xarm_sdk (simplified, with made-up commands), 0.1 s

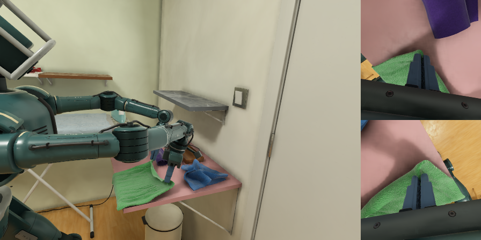R 536 -92 59, -26 -1 -97, -35 -93 10, 3. L 538 106 59, -25 0 -97, 74 -65 -19, 3. Base. Camera 265 -758 490, 41 88 -26, 91 -40 7
right.set_servo_cartesian([536.1, -92.1, 58.6, 174.2, 13.7, -21.9])
right.set_gripper_position(25)
left.set_servo_cartesian([537.7, 106.1, 58.7, -168.9, 9.7, 50.5])
left.set_gripper_position(20)
base.move(0.0, 0.0, 0.0)

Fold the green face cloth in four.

right.set_servo_cartesian([542.5, -91.0, 64.9, 174.1, 13.7, -21.9])
right.set_gripper_position(0)
left.set_servo_cartesian([546.4, 106.2, 66.2, -168.8, 9.7, 50.4])
left.set_gripper_position(0)
base.move(0.1, 0.1, 0.0)
